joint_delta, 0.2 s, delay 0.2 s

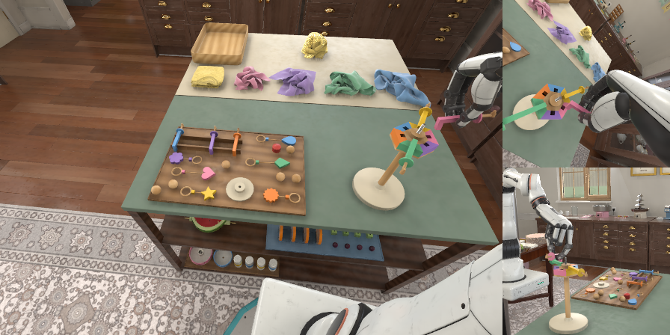R joints 26 3 95 0 61 -65, 598 -206 1111, -3 -19 -98, 97 21 -7, 5, tips 22 53 176, 34 79 178, 9 79 177, -14 61 80, -31 60 72. Torso joints 449. Base. Camera 14 174 1513, 60 15 -79, 25 -97 0

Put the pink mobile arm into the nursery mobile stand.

R498499518499474511495t504535485i497483493m498482491r500500500l500500500 B500500500
